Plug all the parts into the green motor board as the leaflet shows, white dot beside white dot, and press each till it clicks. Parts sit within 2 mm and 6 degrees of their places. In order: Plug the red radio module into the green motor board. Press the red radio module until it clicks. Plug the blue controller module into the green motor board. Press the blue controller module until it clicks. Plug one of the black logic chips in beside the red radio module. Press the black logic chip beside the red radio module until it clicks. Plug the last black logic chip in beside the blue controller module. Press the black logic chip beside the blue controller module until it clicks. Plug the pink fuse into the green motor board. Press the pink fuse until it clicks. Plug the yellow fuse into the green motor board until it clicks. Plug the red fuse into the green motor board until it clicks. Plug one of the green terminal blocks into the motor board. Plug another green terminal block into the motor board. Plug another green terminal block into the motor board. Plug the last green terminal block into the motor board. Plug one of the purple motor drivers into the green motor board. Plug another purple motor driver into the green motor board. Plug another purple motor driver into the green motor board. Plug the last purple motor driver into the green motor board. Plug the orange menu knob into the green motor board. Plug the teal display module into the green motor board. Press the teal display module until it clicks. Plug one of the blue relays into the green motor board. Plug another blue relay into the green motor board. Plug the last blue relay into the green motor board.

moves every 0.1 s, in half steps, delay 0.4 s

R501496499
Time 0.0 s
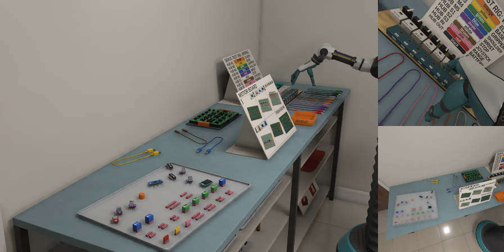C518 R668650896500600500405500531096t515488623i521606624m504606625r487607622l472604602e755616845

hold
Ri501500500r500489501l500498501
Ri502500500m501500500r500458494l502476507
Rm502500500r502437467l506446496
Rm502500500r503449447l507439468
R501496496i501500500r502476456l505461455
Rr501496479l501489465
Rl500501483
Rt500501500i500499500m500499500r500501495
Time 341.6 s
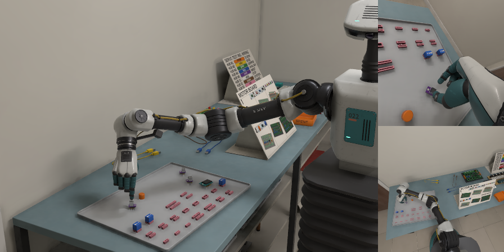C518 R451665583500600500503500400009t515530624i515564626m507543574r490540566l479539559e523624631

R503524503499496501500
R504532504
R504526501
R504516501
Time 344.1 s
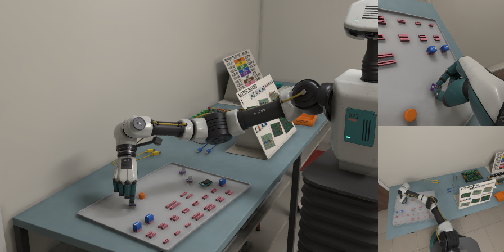C518 R451670583500600500505500400001t515535624i516557625m507544567r491540559l479540554e523626629

R473404521504524501500m500501498r499501499l500501498
R467396527504528501500
R467392530501530501500
R470392533501532501500r500501499
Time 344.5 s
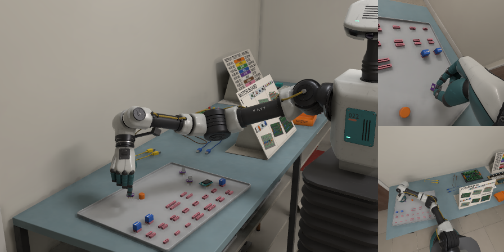C518 R448659585500600501499501400001t515535624i516557625m507544565r491541558l479541552e521622630

R475392537499534501500
R478390539497534500500
R481388542494534500500
R488390540493532499500
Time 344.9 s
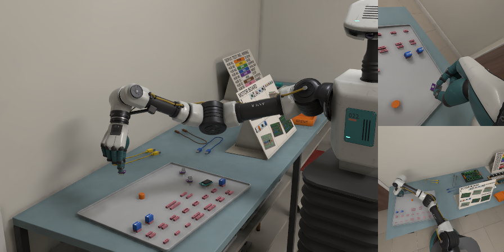C518 R441640590500600503480503402001t515535624i516557625m507545563r490542557l478542551e518614627

R494394543491532498500
R499392545490532496500
R505402542490528496500
R509414535490524496500
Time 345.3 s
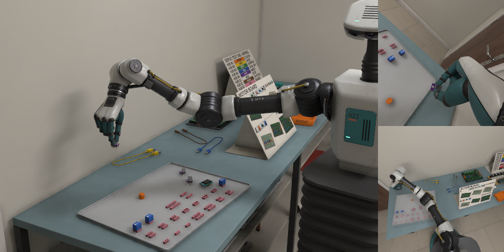C518 R436617599501600499456499410001t515535624i516557625m507545563r490542556l478542551e516606624

R511440524494516497500
R509468511
R506490503500502500500
hold
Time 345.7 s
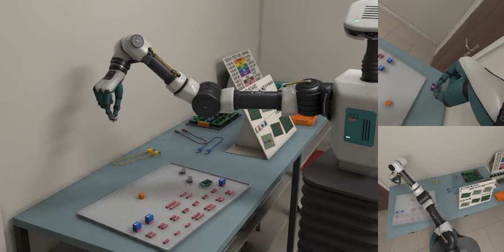C518 R436602605502600492442495419001t515535624i516557625m507545563r490542556l478542551e514596621

hold
hold
hold
R508496500
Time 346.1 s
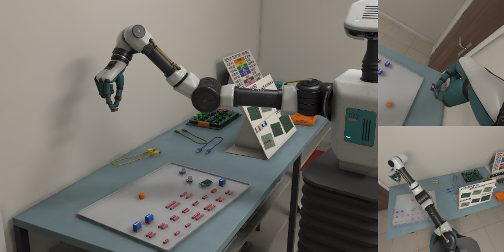C518 R436598607503600491439494421001t515535624i516557625m507545563r490542556l478542551e514594620

R508498500
R508498500
hold
hold
hold
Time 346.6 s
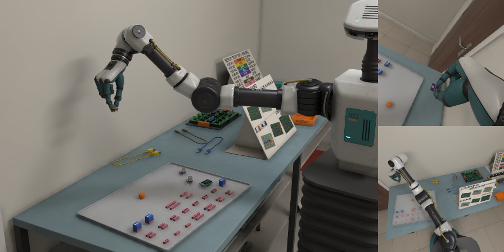C518 R437598607503600491439494421001t515535624i516557625m507545563r490542556l478542551e514594621

B498499499
B495497497
B490495495
B486494493
B482492491
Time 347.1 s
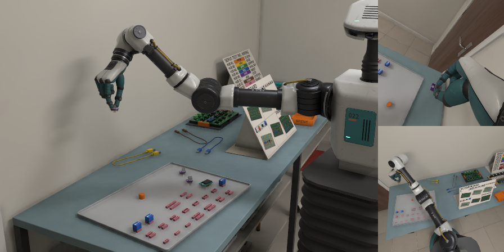C518 R437598607503600491439494421001t515535624i516557625m507545563r490542556l478542551e514595621

B478490488
B474488486
B470486484
B467484483
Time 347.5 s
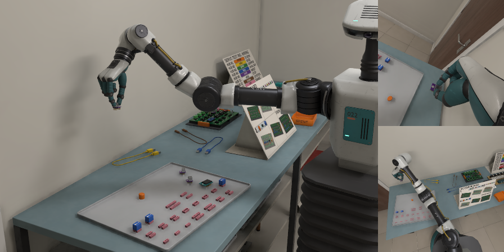C518 R439598617503600491438494422001t515535624i516557625m507545563r490542556l478542551e516595630

B464483481
Rt503513496r500501499 B461482479
B458481478
B455480477
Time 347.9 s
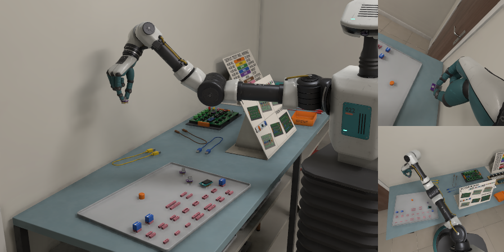C518 R444598638502600491434494425001t515535624i516557625m507545563r490542556l478542551e521595648

B453479476
B452478475
B450477474
B449477473
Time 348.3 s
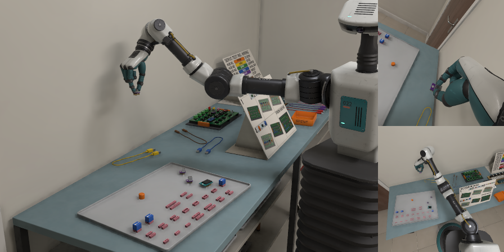C518 R454598673501600490429494430001t516535624i516557625m507545563r490543556l478542551e531595673

B449477473
B448476472
B447476472
B447476472
